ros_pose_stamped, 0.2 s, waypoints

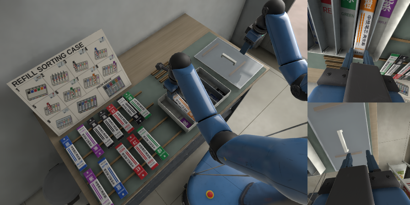R 375 -402 109, 10 -1 -99, -15 -99 0, 44. L 506 5 71, 7 -1 -100, 15 99 0, 33. Base. Camera 246 395 830, 35 -34 -87, -76 -65 -5
right_pose: {position: {x: 0.3753, y: -0.4016, z: 0.1085}, orientation: {x: 0.996, y: -0.077, z: 0.051, w: 0.004}}
right_gripper: {position: 0.0440}
left_pose: {position: {x: 0.5059, y: 0.0047, z: 0.0708}, orientation: {x: 0.075, y: 0.997, z: -0.002, w: 0.036}}
left_gripper: {position: 0.0330}
base: {forward: 0.0000, left: 0.0000, turn_left: 0.000}

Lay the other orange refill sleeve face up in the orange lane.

right_pose: {position: {x: 0.3760, y: -0.4019, z: 0.1081}, orientation: {x: 0.996, y: -0.078, z: 0.051, w: 0.003}}
left_pose: {position: {x: 0.5059, y: 0.0047, z: 0.0688}, orientation: {x: 0.075, y: 0.997, z: -0.002, w: 0.027}}
left_gripper: {position: 0.0470}
base: {forward: 0.0003, left: -0.0004, turn_left: 0.000}
